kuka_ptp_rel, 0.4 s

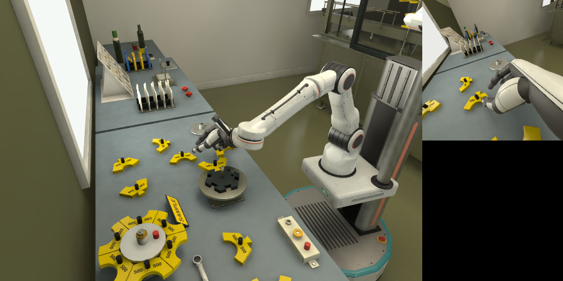R joints -20 23 87 -88 95 139, 730 -15 69, 67 -31 -67, -42 -91 0, 11, tips 31 42 177, 30 92 178, 8 57 91, -14 53 83, -30 53 77. Torso joints 277. Camera 894 895 700, -19 -82 -55, -97 24 -3

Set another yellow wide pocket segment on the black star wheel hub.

PTP_REL {A1 0.96, A2 1.88, A3 -1.86, A4 0.21, A5 -1.03, A6 -0.03}
GRIP(11.7)
